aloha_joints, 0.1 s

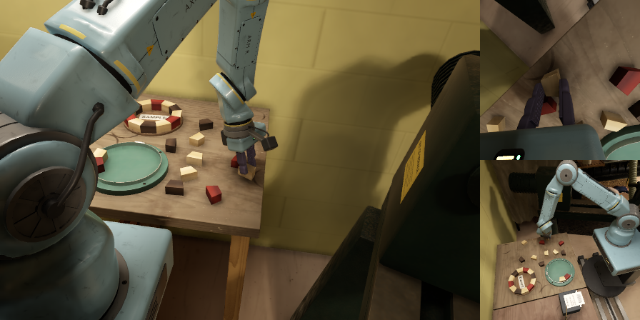R joints 28 54 13 111 -66 36 -37, 487 -194 35, -12 -23 -97, -88 48 0, 24. Torso joints 480. Camera -157 -213 513, 81 4 -58, 11 -99 8
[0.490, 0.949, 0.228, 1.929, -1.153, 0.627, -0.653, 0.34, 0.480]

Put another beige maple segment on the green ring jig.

[0.456, 0.870, 0.255, 2.000, -1.125, 0.652, -0.630, 0.01, 0.481]
